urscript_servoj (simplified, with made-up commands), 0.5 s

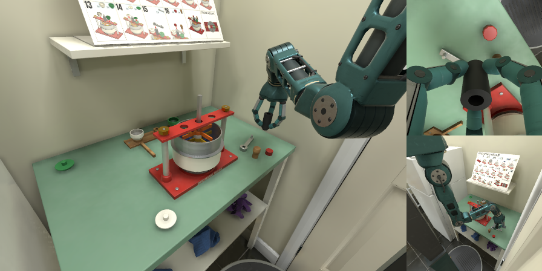R joints 26 -1 107 -24 -73 -144, 371 -191 920, -2 -1 -100, -48 88 0, 23, tips 0 -17 152, 18 10 152, -19 11 152. Torso joints 822. Base. Camera 1 360 1237, 68 -50 -53, -55 -83 6
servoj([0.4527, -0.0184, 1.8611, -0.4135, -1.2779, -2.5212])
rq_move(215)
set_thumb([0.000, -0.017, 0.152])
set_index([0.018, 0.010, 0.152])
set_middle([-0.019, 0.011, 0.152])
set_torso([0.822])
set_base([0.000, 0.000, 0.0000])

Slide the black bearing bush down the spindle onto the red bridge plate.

servoj([0.1918, -0.0018, 2.1785, -0.3521, -1.5980, -2.7053])
rq_move(241)
set_thumb([0.000, -0.001, 0.144])
set_index([-0.002, -0.001, 0.141])
set_middle([0.001, -0.001, 0.140])
set_base([0.000, 0.000, -0.0003])
